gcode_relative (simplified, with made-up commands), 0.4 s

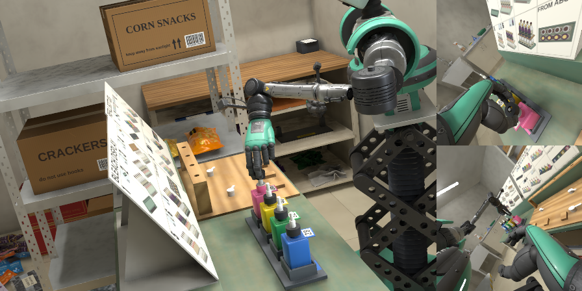R 197 -5 183, -59 80 -1, 81 59 -1, 51, tips 15 14 124, 24 80 126, 6 80 125, -10 40 66, -21 39 60. L 400 447 160, 1 3 -100, -4 -100 -3, 25, tips 15 -23 124, 24 -62 125, 6 -64 126, -10 -43 56, -22 -42 51. Base. Camera 200 1676 707, 22 -91 -34, -97 -17 -17

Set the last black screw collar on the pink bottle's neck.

T1 G91 G1 X0.0 Y0.0 Z0.0 A0.0 B0.0 C0.0 S51.0
T2 G91 G1 X1.2 Y1.3 Z-12.1 A0.0 B0.0 C0.0 S10.3
